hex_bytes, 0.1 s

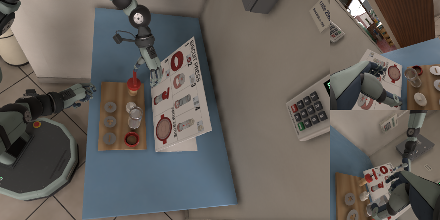R -135 717 381, 41 88 24, 65 -47 60, 42, tips 13 2 99, 12 77 100, 5 37 62, -8 34 55. L 59 657 454, -14 97 -18, -73 2 69, 74, tips 13 4 104, 18 -82 105, 3 -83 105, -10 -84 102. Base. Camera 917, 18 88 44, 98 -20 0

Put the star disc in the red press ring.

80080080080080080079F80080080080080080080080080080080080084B7E183086E7E393513A800800800800800800800800800800800800800800800
